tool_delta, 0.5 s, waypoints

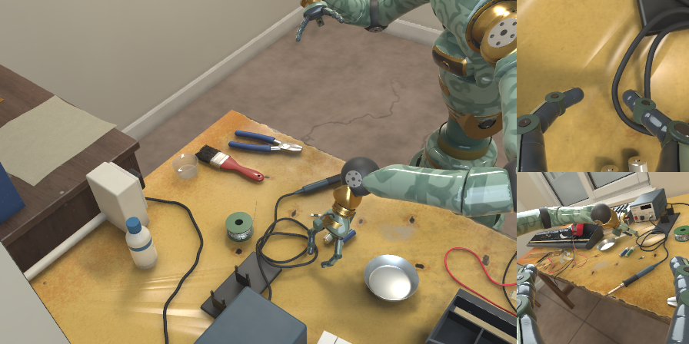R 92 552 991, 4 7 -100, -93 37 -1, 83, tips 0 -50 96, 0 49 97. L 56 761 552, -43 84 -32, -61 0 80, 25, tips 0 18 96, 0 -18 96. Camera 792, -5 70 71, 100 7 0

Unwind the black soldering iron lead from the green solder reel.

R500500500500500500500 L539506431492508510536t500518500i500482500
